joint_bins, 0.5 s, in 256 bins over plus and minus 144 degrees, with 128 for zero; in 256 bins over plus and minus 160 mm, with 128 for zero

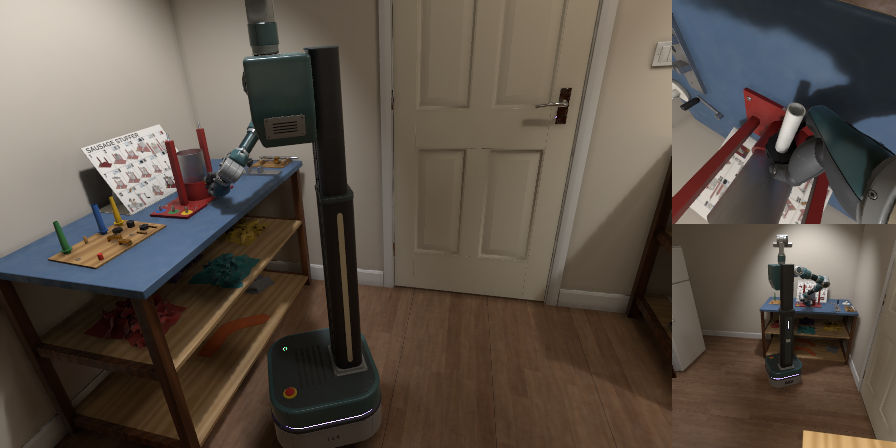R joints -20 72 -35 117 -15 -83 -64, 318 -495 840, 60 -79 8, -8 -16 -98, 43, tips 14 18 124, 24 76 125, 6 76 125, -10 40 61, -21 40 55. Torso joints 739. Base. Camera 89 1136 1349, -15 -89 -43, -98 19 -7

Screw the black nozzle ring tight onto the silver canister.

118 151 125 131 118 154 182 75 129 127 129 128 128 128 128 128 128 128 128 126 128 128 126 127 128 128 128
